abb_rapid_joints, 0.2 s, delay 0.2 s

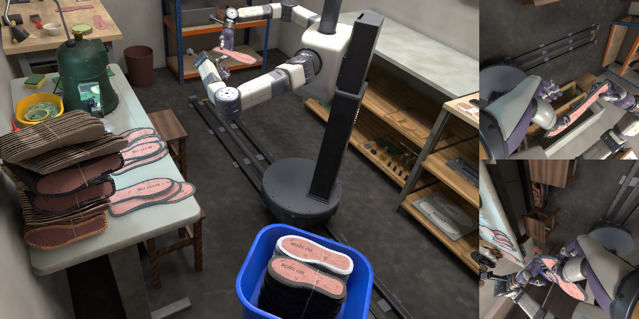R joints 91 35 -95 80 -36 66 -87, 550 -3 921, -40 92 2, 12 7 -99, 0, tips 16 37 125, 22 51 126, 5 50 125, -13 48 121, -28 49 109. L joints 70 62 -73 110 -54 55 -73, 476 95 908, -16 -99 5, -20 8 98, 47, tips 15 -16 124, 21 -78 126, 4 -78 125, -12 -78 121, -28 -80 109. Torso joints 541. Base. Camera -275 1541 1706, 31 -69 -65, -89 -45 6
T_ROB_R: MoveAbsJ [90.7,35.1,-95.1,79.5,-35.7,65.7,-87.3], vmax, fine, tool0;
T_ROB_R: g_MoveTo 0.0;
T_ROB_R: Set_thumb [15.9,36.7,124.5];
T_ROB_R: Set_index [21.9,51.4,125.9];
T_ROB_R: Set_middle [4.7,50.1,125.0];
T_ROB_R: Set_ring [-13.0,47.7,121.5];
T_ROB_R: Set_little [-28.0,48.6,109.3];
T_ROB_L: MoveAbsJ [70.1,61.8,-73.0,110.1,-53.7,54.8,-72.6], vmax, fine, tool0;
T_ROB_L: g_MoveTo 47.2;
T_ROB_L: Set_thumb [15.3,-15.6,124.3];
T_ROB_L: Set_index [21.3,-77.8,125.6];
T_ROB_L: Set_middle [4.1,-77.9,124.9];
T_ROB_L: Set_ring [-12.3,-78.0,121.4];
T_ROB_L: Set_little [-27.7,-80.4,109.3];
Set_torso [541.4];
Set_base [0.0,0.0,0.0];

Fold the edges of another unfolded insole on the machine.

T_ROB_R: MoveAbsJ [93.0,45.2,-98.2,92.8,-40.9,49.2,-73.6], vmax, fine, tool0;
T_ROB_R: Set_thumb [16.5,51.4,119.2];
T_ROB_R: Set_index [20.3,42.8,122.6];
T_ROB_R: Set_middle [4.3,47.8,123.3];
T_ROB_R: Set_ring [-12.5,45.5,120.4];
T_ROB_R: Set_little [-27.9,48.6,109.4];
T_ROB_L: MoveAbsJ [70.0,63.6,-73.4,112.6,-56.2,50.6,-68.7], vmax, fine, tool0;
T_ROB_L: Set_thumb [15.2,-15.7,124.3];
T_ROB_L: Set_index [21.4,-77.9,125.3];
T_ROB_L: Set_middle [4.2,-78.0,124.9];
T_ROB_L: Set_ring [-12.4,-78.1,121.7];
T_ROB_L: Set_little [-27.8,-80.6,109.4];
